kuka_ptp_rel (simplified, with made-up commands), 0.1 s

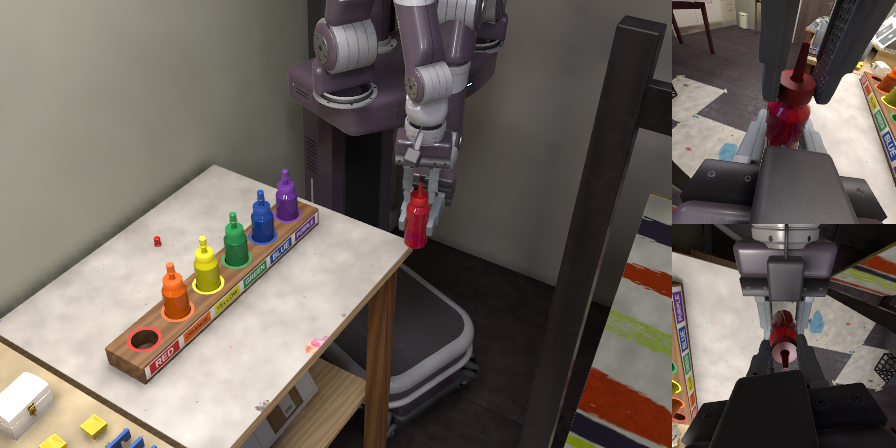R joints 11 11 18 124 0 26 -145, 345 -248 168, 0 0 -100, 72 69 0, 32. L joints -56 51 29 102 -1 -77 0, 347 -252 102, 52 -81 -27, -84 -54 1, 41. Torso joints 720. Base. Camera 1146 -1083 997, -61 49 -62, 63 78 0

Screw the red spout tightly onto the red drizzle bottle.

R: PTP_REL {A1 -0.10, A2 0.05, A3 0.10, A4 -0.21, A5 -0.29, A6 0.11, A7 12.13}
R: GRIP(22.1)
L: GRIP(33.4)
